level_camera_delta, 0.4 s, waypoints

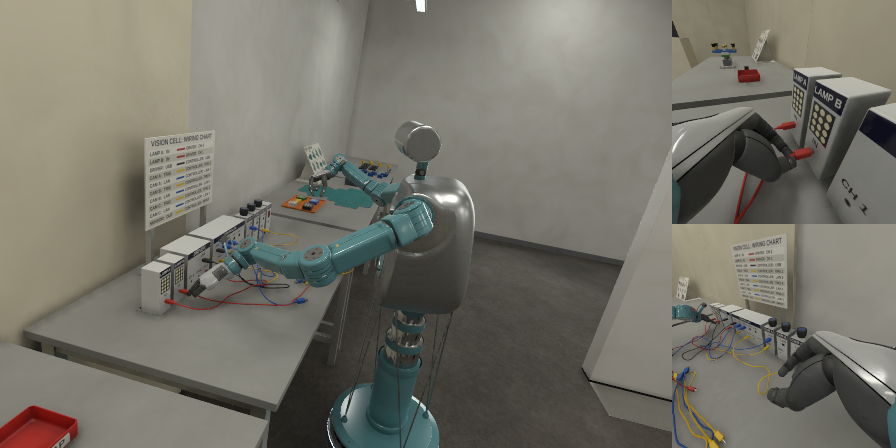R -22 462 1825, 8 75 -66, -99 0 -12, 11, tips 15 28 124, 15 66 125, 6 43 74. L -360 651 1109, -65 75 15, 22 0 98, 0, tips 15 -40 123, 16 -54 124, 7 -45 63. Base. Camera 694, 5 31 95, 99 -14 0

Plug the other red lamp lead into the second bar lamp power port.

R500500500500500500501t500501500i500500500m500500500 L493501504500500500501t504471485i506528484m500500500 B500500500
